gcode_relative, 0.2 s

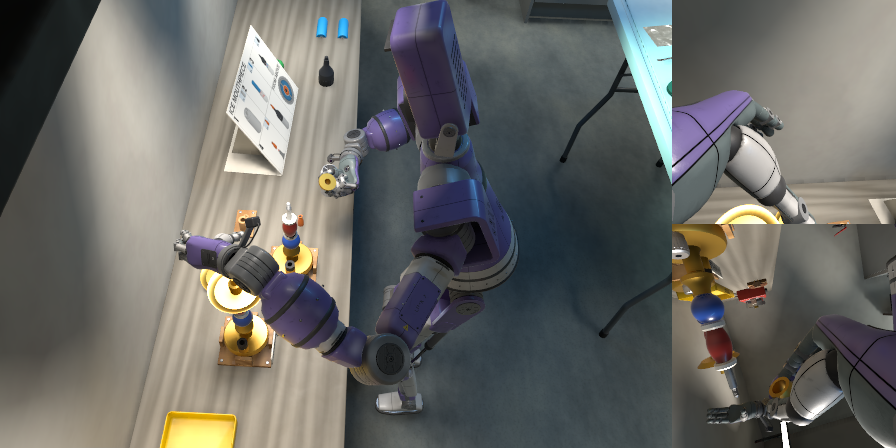R 301 -107 254, 60 62 51, -47 79 -40, 14, tips 15 26 124, 15 64 125, 7 45 62, -10 43 56. L 518 230 475, 7 -76 -64, -100 -9 0, 96, tips 15 12 123, 21 -106 124, 4 -106 125, -13 -107 122. Base. Camera 241 951 1522, 2 -59 -81, -100 -5 2

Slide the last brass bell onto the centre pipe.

T1 G91 G1 X24.0 Y37.5 Z28.7 A7.2 B9.1 C4.2 S0.1
